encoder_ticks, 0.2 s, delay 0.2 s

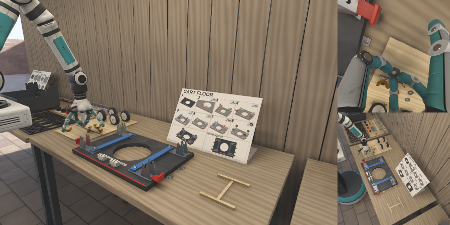R joints 2 21 134 0 25 -63, 431 -11 78, 1 0 -100, 48 88 0, 18, tips 0 -17 133, 95 -31 142, 10 14 133, -9 13 132, -95 -31 142. Torso joints 693. Base. Camera -150 -1007 464, 77 57 -28, 60 -80 1
2070,2281,3573,2051,2334,1328,18,0,-17,133,95,-31,142,10,14,133,-9,13,132,-95,-31,142,693,0,0,2048

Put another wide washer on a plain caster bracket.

2195,2300,3420,2049,2471,1055,3,0,-14,130,94,-31,143,8,11,130,-8,12,131,-94,-30,143,693,0,0,2048
